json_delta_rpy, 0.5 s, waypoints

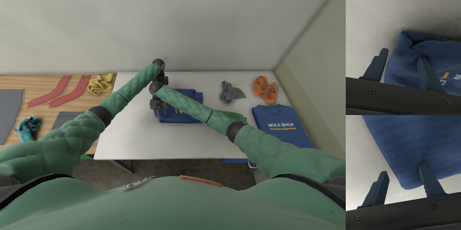R 632 84 863, -26 -6 -96, -1 -100 6, 52. L 834 85 862, -26 -5 -96, -1 -100 6, 51. Base. Head 0 58. Camera 136 1 1674, 52 0 -85, 0 -100 0

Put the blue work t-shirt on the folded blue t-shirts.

{"right": {"position": {"x": -0.2, "y": 0.8, "z": -12.2}, "rotation": {"roll": -1.2, "pitch": 0.1, "yaw": 0.1}}, "left": {"position": {"x": -3.4, "y": -0.9, "z": -13.2}, "rotation": {"roll": -1.6, "pitch": -0.4, "yaw": 0.3}}, "head": {"pan": 0.1, "tilt": 0.0}}
